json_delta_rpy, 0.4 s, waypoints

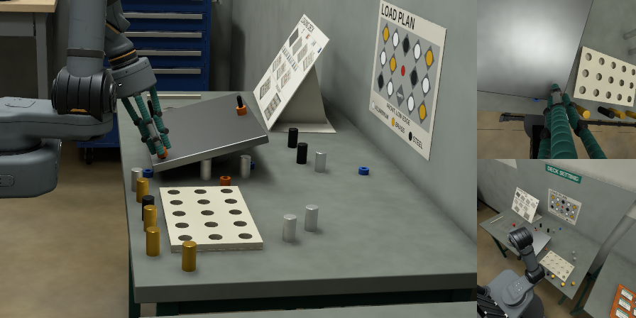R 374 160 905, 37 -11 -92, 77 -51 38, 23. Base. Camera 234 -1539 1483, 18 93 -33, 98 -17 5

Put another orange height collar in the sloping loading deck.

{"arm": {"position": {"x": -0.2, "y": 0.8, "z": -1.8}, "rotation": {"roll": 0.0, "pitch": 0.6, "yaw": -0.1}, "grip": 0.10}, "base": {"forward": 0.0, "left": 0.7, "turn_left": 0.0}}
